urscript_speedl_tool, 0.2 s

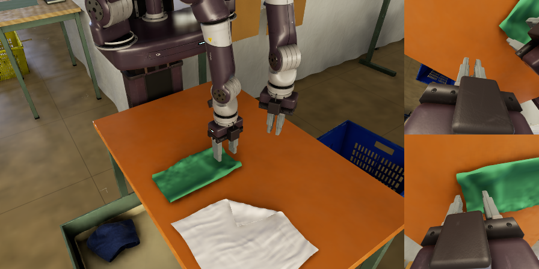R 52 650 733, 1 100 0, -82 0 -58, 48. L 197 568 743, 0 100 0, -89 0 46, 15. Base. Camera 1481, -2 62 79, 100 3 0

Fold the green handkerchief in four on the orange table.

speedl(in_tool([0.014, 0.002, -0.023, 0.00, 0.00, 0.00]), a=5) # right
rq_move(123) # right
speedl(in_tool([0.000, 0.000, 0.000, 0.00, 0.00, 0.00]), a=5) # left
rq_move(214) # left
set_base([0.000, 0.000, 0.00])
